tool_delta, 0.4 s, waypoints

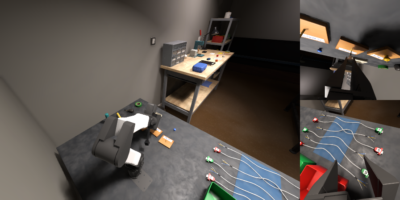R 567 556 45, 11 73 68, 99 -2 -14, 75. L 32 614 533, 32 72 61, -89 1 46, 17. Camera 663, 0 58 82, 100 0 0

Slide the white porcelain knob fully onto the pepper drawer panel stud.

L503500502500500500497
